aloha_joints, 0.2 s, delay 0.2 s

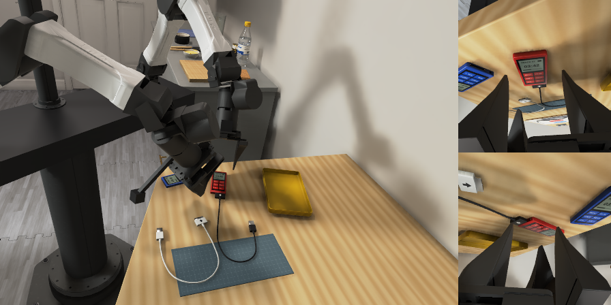R joints 30 53 61 37 62 -37, 517 32 46, 13 61 -78, -97 25 4, 49. L joints 13 32 99 23 70 -37, 501 164 37, 33 -43 -84, 82 58 2, 62. Camera 873 -416 526, -44 72 -54, 80 59 13
[0.226, 0.553, 1.730, 0.399, 1.218, -0.653, 0.83, 0.530, 0.932, 1.060, 0.654, 1.087, -0.651, 0.65]

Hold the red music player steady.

[0.220, 0.577, 1.773, 0.339, 1.204, -0.650, 0.69, 0.530, 0.932, 1.060, 0.654, 1.087, -0.651, 0.65]
